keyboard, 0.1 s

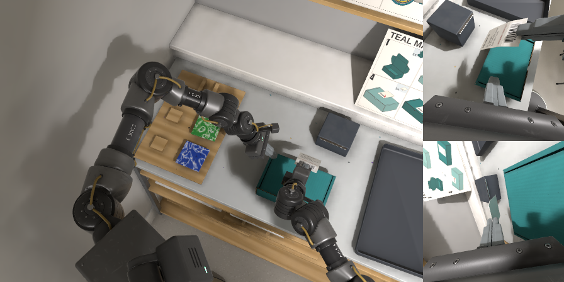R 227 1395 561, 36 57 74, -25 82 -51, 0. L 132 1426 626, 55 82 -15, -26 0 -96, 0. Base. Camera 1574, -5 90 43, 100 5 0

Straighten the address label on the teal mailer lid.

R> a6 f5 s7
